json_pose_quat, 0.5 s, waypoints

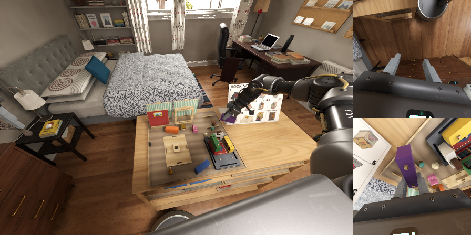R 583 -478 141, 22 27 -94, -80 60 -1, 25. L 420 360 462, 0 0 -100, -90 44 0, 59. Base. Head -15 47. Camera 127 -22 719, 66 -18 -73, -26 -96 0
{"right": {"position": [0.583, -0.478, 0.141], "rotation": [0.159, -0.438, 0.882, 0.075], "gripper": 0.025}, "left": {"position": [0.420, 0.360, 0.462], "rotation": [0.001, 0.531, -0.847, 0.000], "gripper": 0.059}, "base": [0.000, 0.000, 0.000], "head": [-0.266, 0.812]}

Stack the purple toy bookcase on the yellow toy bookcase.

{"right": {"position": [0.516, -0.462, 0.179], "rotation": [0.113, -0.754, 0.634, 0.131], "gripper": 0.000}}
